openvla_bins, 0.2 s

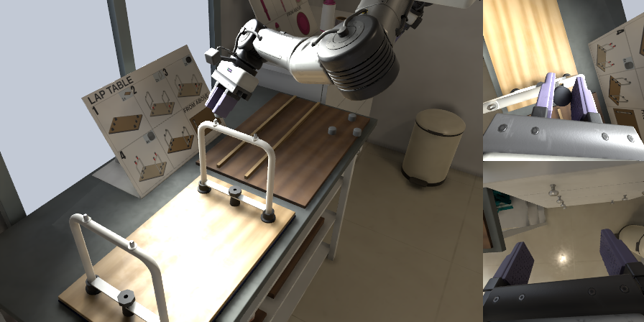R 565 -469 1546, -38 61 70, 46 -53 71, 94. L -55 -123 961, -53 82 20, -53 -51 67, 25. Base. Camera 760, 1 -80 -60

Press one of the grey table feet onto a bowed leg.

128 128 128 128 128 128 255 125 130 128 128 128 128 1 128 128 128
